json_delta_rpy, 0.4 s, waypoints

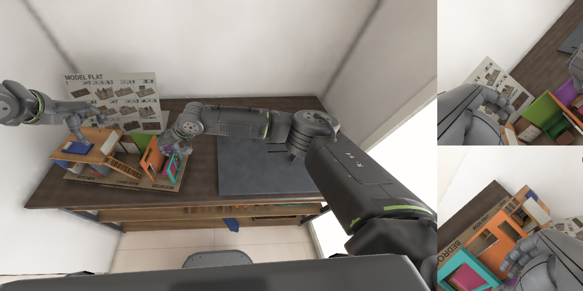R 473 148 169, 5 3 -100, 17 98 4, 16, tips 12 25 105, 20 53 105, 5 54 105, -8 34 53, -18 33 49. L 442 312 328, 0 0 -100, -99 17 0, 60, tips 13 -3 105, 20 -75 105, 5 -75 105, -8 -33 56, -18 -33 50. Base. Camera 129 -2 644, 61 -4 -79, -6 -100 0

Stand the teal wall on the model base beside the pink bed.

{"right": {"position": {"x": -5.7, "y": -79.4, "z": 52.0}, "rotation": {"roll": -0.1, "pitch": 0.6, "yaw": -12.0}, "grip": 0.70, "thumb": {"thumb_x": -0.1, "thumb_y": -22.5, "thumb_z": 0.1}, "index": {"index_x": 0.0, "index_y": 22.3, "index_z": 0.8}, "middle": {"middle_x": 0.0, "middle_y": 22.0, "middle_z": 0.0}, "ring": {"ring_x": 0.0, "ring_y": 0.0, "ring_z": 1.7}, "little": {"little_x": 0.2, "little_y": 0.0, "little_z": 0.1}}, "left": {"position": {"x": -0.1, "y": -0.1, "z": 0.1}, "rotation": {"roll": 0.1, "pitch": 0.0, "yaw": 0.0}, "thumb": {"thumb_x": 0.2, "thumb_y": -0.4, "thumb_z": 0.0}, "index": {"index_x": 0.2, "index_y": 0.4, "index_z": -0.1}, "middle": {"middle_x": 0.0, "middle_y": 0.7, "middle_z": 0.3}, "ring": {"ring_x": 0.0, "ring_y": 0.0, "ring_z": 0.5}, "little": {"little_x": 0.3, "little_y": 0.3, "little_z": 0.6}}, "base": {"forward": 0.1, "left": 0.3, "turn_left": 0.0}}
